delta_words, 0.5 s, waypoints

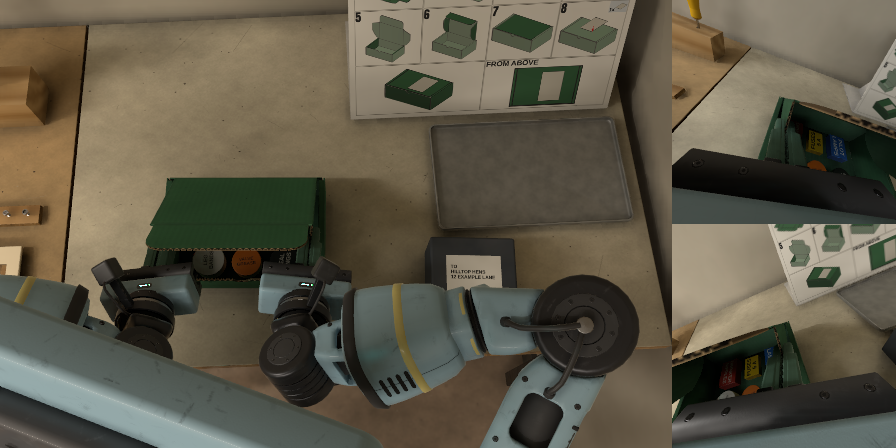R -47 860 283, 3 46 89, 99 10 -9, 2. L -246 861 283, -3 46 89, 99 -9 9, 2. Base. Camera 978, -1 94 33, 100 1 0

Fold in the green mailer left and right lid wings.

R left 1 down 4 near 1 tipnear 2 open 11 L right 2 away 2 tipnear 1 tipleft 1 close 2
